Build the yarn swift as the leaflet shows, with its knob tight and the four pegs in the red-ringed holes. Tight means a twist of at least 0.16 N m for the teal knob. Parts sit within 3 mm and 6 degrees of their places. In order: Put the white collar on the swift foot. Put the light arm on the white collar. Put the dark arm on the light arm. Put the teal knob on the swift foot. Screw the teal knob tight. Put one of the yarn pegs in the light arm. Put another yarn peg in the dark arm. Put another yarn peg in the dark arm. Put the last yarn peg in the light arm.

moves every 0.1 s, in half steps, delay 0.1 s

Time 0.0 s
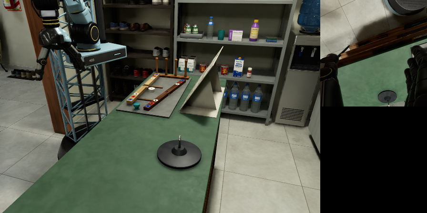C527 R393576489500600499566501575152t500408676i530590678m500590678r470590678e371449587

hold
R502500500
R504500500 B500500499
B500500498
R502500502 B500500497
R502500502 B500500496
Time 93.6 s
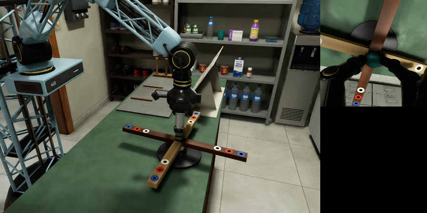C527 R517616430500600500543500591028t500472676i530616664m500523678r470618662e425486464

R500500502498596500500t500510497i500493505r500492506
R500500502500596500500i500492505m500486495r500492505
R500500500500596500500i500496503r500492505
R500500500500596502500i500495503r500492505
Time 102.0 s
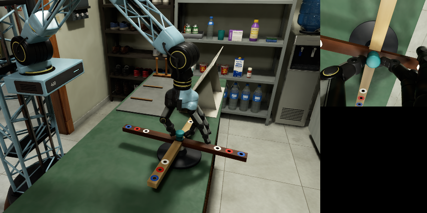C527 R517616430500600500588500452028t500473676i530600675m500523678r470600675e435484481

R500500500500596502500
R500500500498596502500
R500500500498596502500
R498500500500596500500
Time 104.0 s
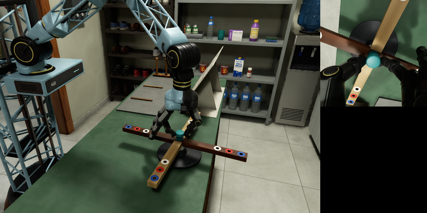C527 R517616430500600500400500506028t500473676i530600675m500524678r470599675e451492509

R500500498500480500500t500499500m500501500
R500500498500470500500
R500502500500456500500t500499500m500501500
R498502500500434500500
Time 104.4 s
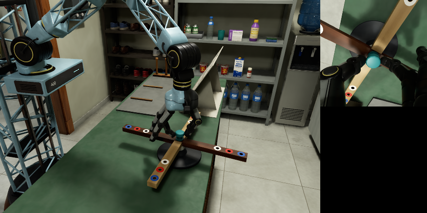C527 R517616430500600500401500488031t500471676i530600675m500525678r470599675e450491506

R500500500500414498500t500497500m500503500
R500498500500406498500t500496500
R500498500502404500500
R500500500502404500500t500499500i500508495m500502500r500508495
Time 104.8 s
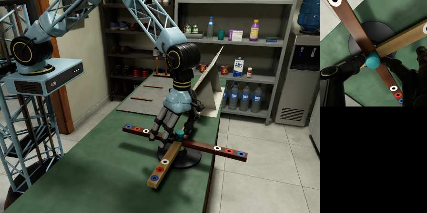C527 R517616430500600500427500432037t500468676i530600675m500528678r470599675e446488500

R500500500500404498500t500501500i500514491r500515491
R500498500500404498500t500501500i500518487r500516490
R500498500502404500500i500514490m500501500r500513491
R502502498502406500500i500511492r500510491
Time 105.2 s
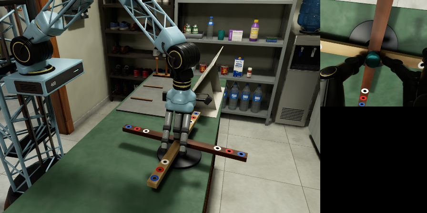C527 R517617430500600500500500400039t500468676i530618663m500529678r470616664e441486492

R502500500502406498500i500506495r500505496
R500498502500404498500i500503497r500505496
R500498500500404500500i500503497r500505496
R500500502502404500500r500505496
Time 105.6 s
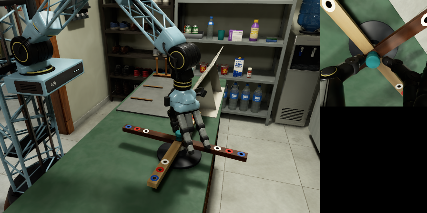C527 R517617430500600499566500425039t500468676i530621660m500530678r470622660e437484485

R500500502502404500500
R500500500500404498500i500505496
R500498500500406498500r500502498
R500500500502406500500i500502498
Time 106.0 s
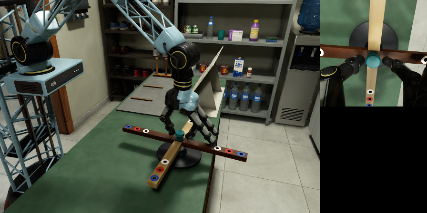C527 R517617430500600499599500487039t500468676i530625657m500530678r470623659e432484478

R500500502502404500500
R500500502502404500500
R498498500500404500500
R498500500500404498500
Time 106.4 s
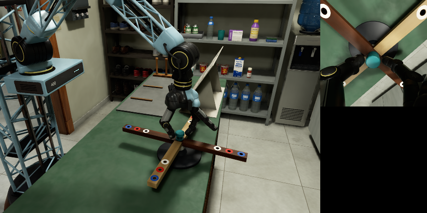C527 R517616430500600500583500556039t500468676i530625657m500530678r470623659e428485470

R500500500502404498500
R500500500502406500500
R500500500500406500500
R500500502500404500500
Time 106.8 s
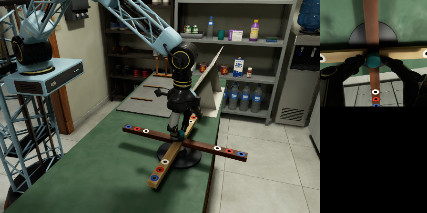C527 R517617430500600500535500594039t500468676i530625657m500530678r470623659e424487462

R498500500502404498500
R498500500502406498500
R498500500500408500500
R500500500500430500500
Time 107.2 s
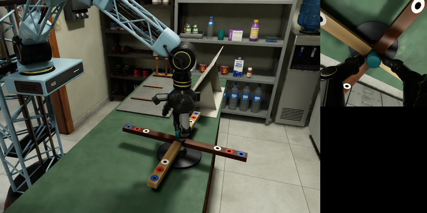C527 R517616430500600500464500593039t500468676i530625657m500530678r470623659e420489455

R500500500500466500500
hold
hold
hold
